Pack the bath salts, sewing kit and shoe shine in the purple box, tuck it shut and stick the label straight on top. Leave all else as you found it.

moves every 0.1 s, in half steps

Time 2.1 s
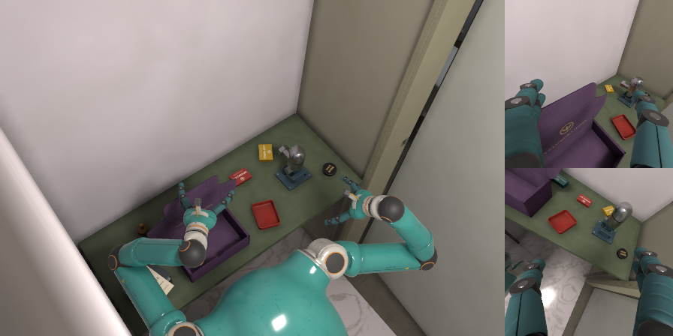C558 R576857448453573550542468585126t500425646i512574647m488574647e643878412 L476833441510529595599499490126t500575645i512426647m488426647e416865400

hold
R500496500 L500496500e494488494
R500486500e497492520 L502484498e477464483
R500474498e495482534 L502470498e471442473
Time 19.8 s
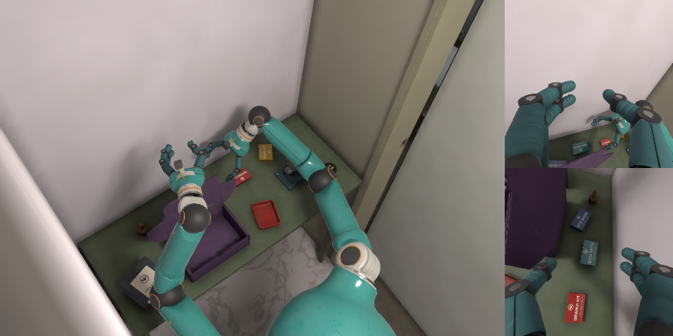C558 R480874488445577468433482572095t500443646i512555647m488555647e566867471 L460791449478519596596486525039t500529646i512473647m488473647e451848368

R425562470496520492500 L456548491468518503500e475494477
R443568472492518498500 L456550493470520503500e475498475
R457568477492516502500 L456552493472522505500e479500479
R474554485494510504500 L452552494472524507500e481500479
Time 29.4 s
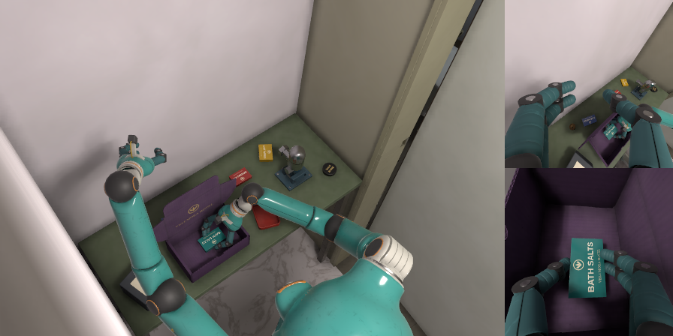C558 R479907439444576469440488579043t500466645i512524646m488528647e580881435 L439787445506559580600500492039t500529646i512473647m488473647e457809354

Rt500497500i500504500m500503500
R500498500t500496500i500505500m500503500
R500494500t500488500i500517500m500514500
R500476500t500483500i500522500m500520500
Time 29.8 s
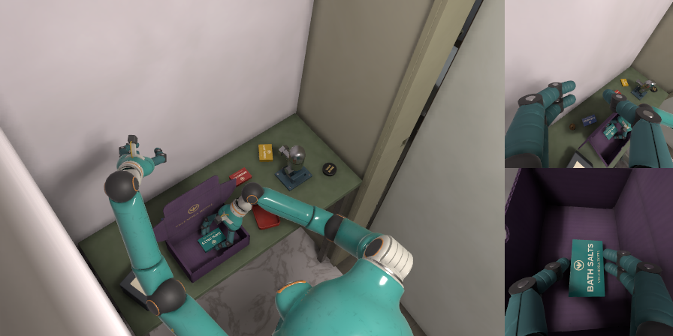C558 R479907439444576469440488579054t500460645i512531646m488533647e580881435 L439787445506559580600500492039t500529646i512473647m488473647e457809354

R502452500t500488500i500519500m500517500
R504432502
R510426504500504500500i500505500m500505499
R524438509500512500500m500504499
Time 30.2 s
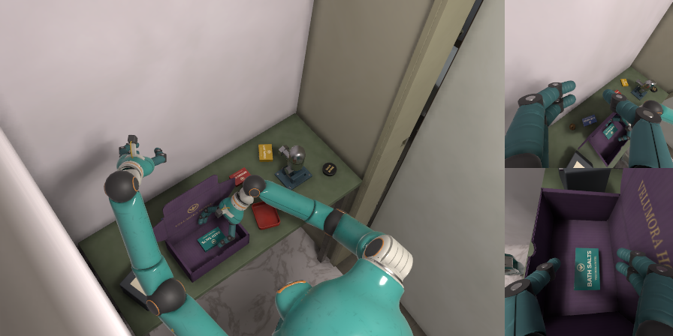C558 R480894439443576470441488580083t500449645i512549647m488549647e579877439 L439787445506559580600500492039t500529646i512473647m488473647e457809353

R539452517498520502500
R551468524498528502500m500500501
R559478528498534502500m500499500
R559486530496536500500
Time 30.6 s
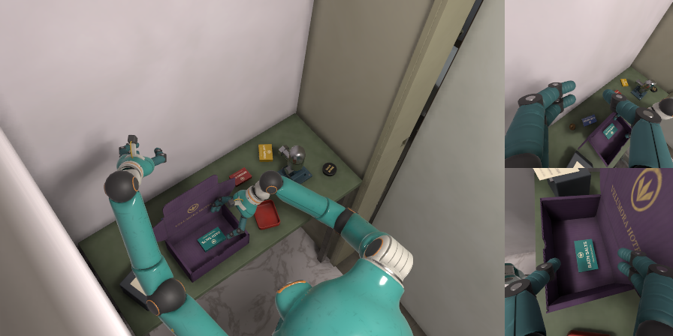C558 R490885444437575482459488590085t500449645i512550647m488551647e589879439 L439787445506559580600500492039t500529646i512473647m488473647e457809354

R557492532496536500500m500499500
R553494538498536502500
R549496540498536502500e542516485
R545498543498534500500e532514485
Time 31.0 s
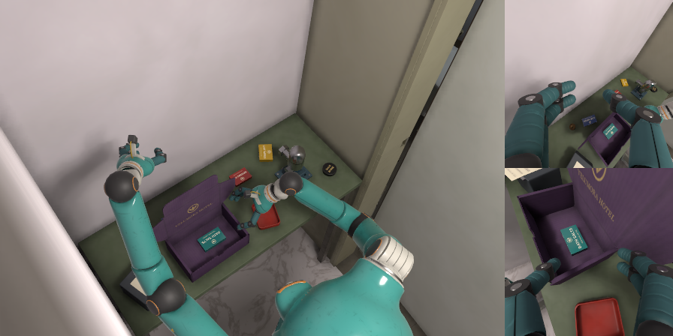C558 R502884452433575498485489598084t500449645i512550647m488550647e600882437 L439787445506559580600500492039t500529646i512473647m488473647e457809354

R540500547498534500500
R534500555498536500500
R530504559498536500500
R522506567498536500500
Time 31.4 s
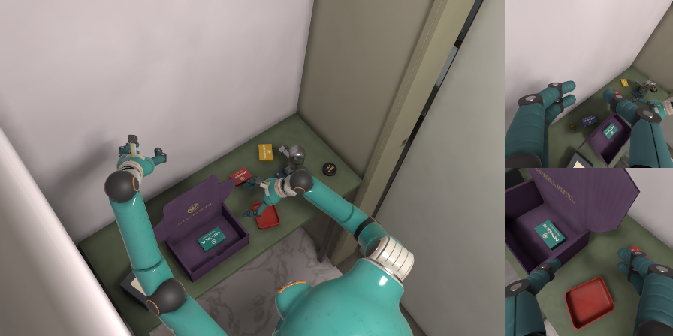C558 R510884464435574515512491599084t500449645i512550647m488550647e604884435 L439787445506559580600500492039t500529646i512473647m488473647e457809354

R514510574498536500500
R504512576500536498500
R496512576500536498500
R486510574498536500500
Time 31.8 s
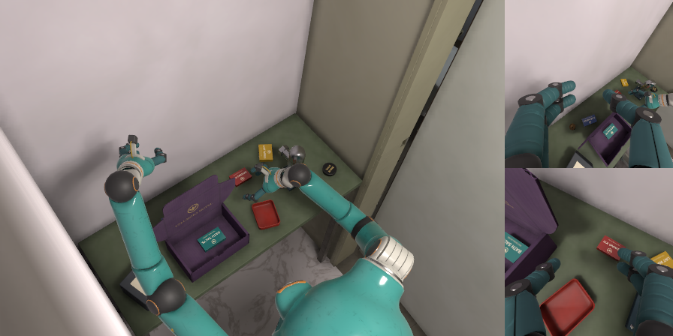C558 R512886481442575531538492592084t500449645i512550647m488550647e601883435 L439787445506559580600500492039t500529646i512473647m488473647e457809354

R480508569498536500500
R474506561500536498500
R472506553500536498500
R469510545500532498500
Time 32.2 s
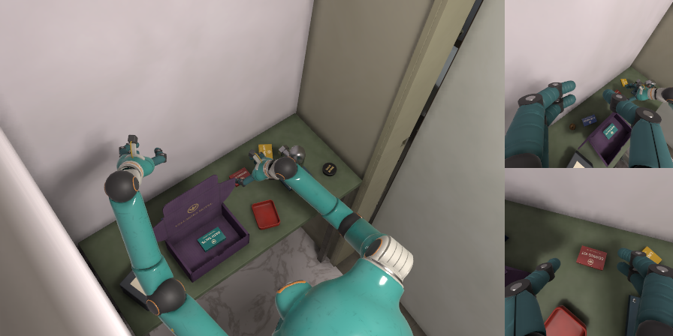C558 R508888494451576543559492580084t500449645i512550647m488550647e590881437 L439787445506559580600500492039t500529646i512473647m488473647e457809354

R471516535502528498500
R479524525502522498500
R487530516500514500500
R492528508500506500500
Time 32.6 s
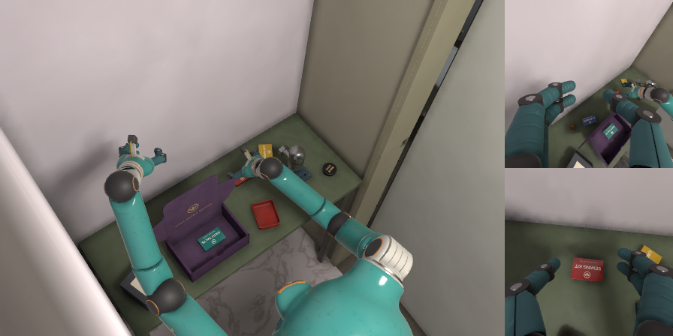C558 R503893502462577552574492567084t500449645i512550647m488550647e582880437 L438787445506559580600500492039t500529646i512473647m488473647e457809354

R496522502
R498512500500502500500
R500504500
hold
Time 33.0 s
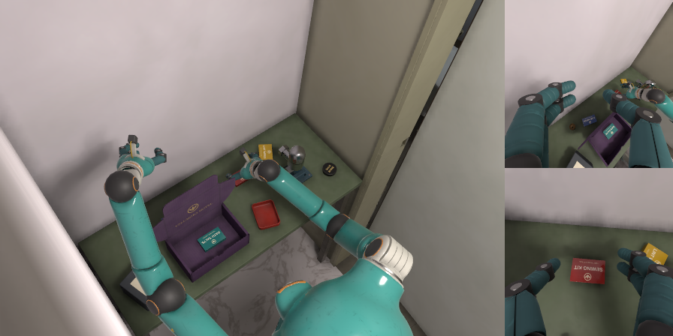C558 R502896502463577552575491566084t500449645i512550647m488550647e582881436 L439787445506559580600500492039t500529646i512473647m488473647e457809354

hold
R500514500t500497500i500503500m500503500e508502500
R498532500e510506496
R500542500
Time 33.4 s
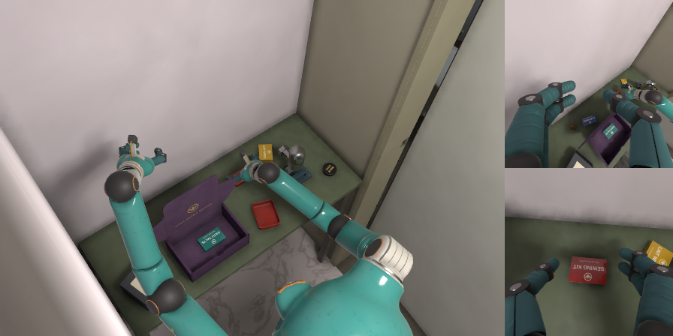C558 R502901502463576552575491566089t500446645i512552647m488553647e583881435 L439787445506559580600500492039t500529646i512473647m488473647e457809354

R500542498500502500500m500501500
R500536500
R500528500
R500522500
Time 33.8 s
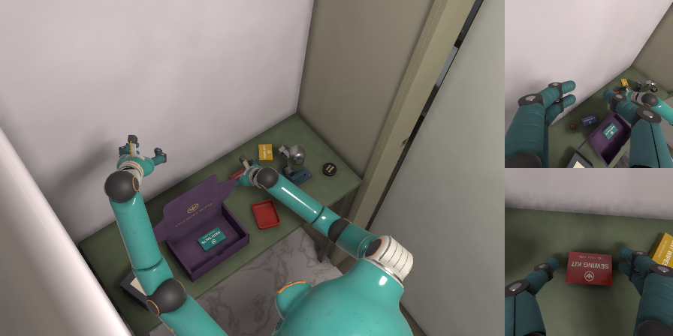C558 R502908502463576553575491565090t500446645i512552647m488553647e583884433 L439787445506559580600500492039t500529646i512473647m488473647e457809354

R500518500
hold
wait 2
Rt500505501i500496500m500496500
Rt500513500i500488500m500488500
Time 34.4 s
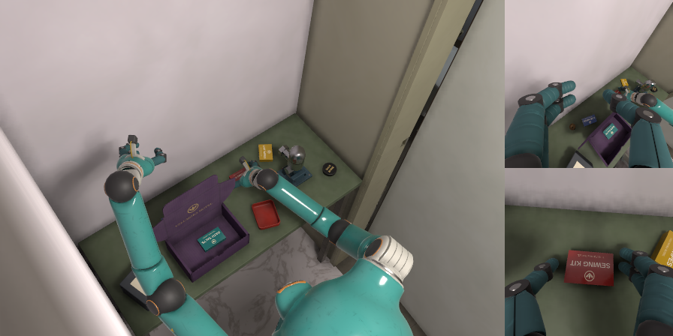C558 R502909502463576553575492565089t500446645i512552647m488553647e584884432 L439787445506559580600500492039t500529646i512473647m488473647e457809354

R500502500
Ri500488500m500488500
Rt500505500i500495500m500495500
Rt500503500i500495500m500495500
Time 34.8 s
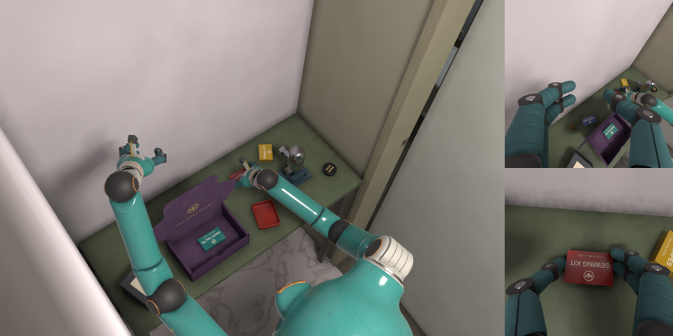C558 R502909502463576553575491565066t500458645i512539647m488542647e584884432 L439787445506559580600500492039t500529646i512473647m488473647e457809354

Rt500497501m500496500
Rt500509499i500489498m500487498
Rt500520497i500482496m500479497
Rt500525495i500481496m500478497
